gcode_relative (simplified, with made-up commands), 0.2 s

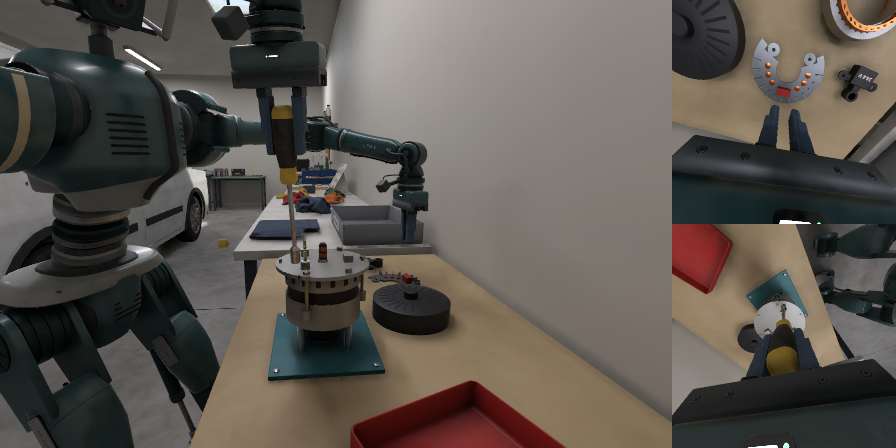R 413 -89 345, -1 18 -98, -100 -5 0, 29. L 573 336 131, 0 0 -100, -46 89 0, 15. Base. Camera 588 -521 327, -23 95 -19, 97 24 0

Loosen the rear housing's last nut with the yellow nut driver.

T1 G91 G1 X16.5 Y-1.9 Z-6.4 A0.0 B0.0 C0.0 S0.0
